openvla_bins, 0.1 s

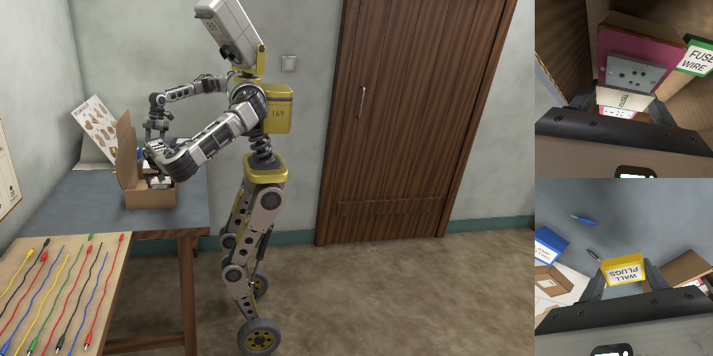R -528 -155 1603, -14 97 20, 93 20 -31, 63. L -427 27 1383, -12 66 74, -98 2 -18, 80. Base. Camera 657, 5 -91 -41

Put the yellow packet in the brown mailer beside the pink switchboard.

133 133 111 126 143 135 123 128 127 128 128 128 128 214 128 128 128
